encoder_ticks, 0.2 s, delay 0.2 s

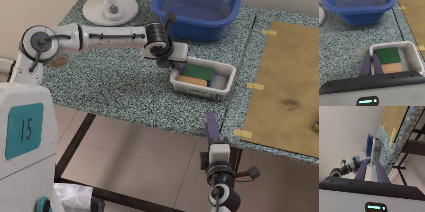R joints 59 -2 -59 62 -76 17 -145, 619 250 48, 40 92 0, 0 0 -100, 32. L joints -46 139 29 71 100 -53 68, 653 503 49, 48 34 -81, 70 -71 11, 12. Torso joints 37. Camera 79 -492 1004, 33 63 -70, 89 -46 0
2721,2023,1374,2757,1186,2241,393,32,1520,3625,2375,2859,3180,1445,2818,12,37

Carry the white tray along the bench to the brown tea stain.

2734,1900,1495,2554,1249,2308,196,32,1595,3580,2378,3033,3085,1401,2949,0,38
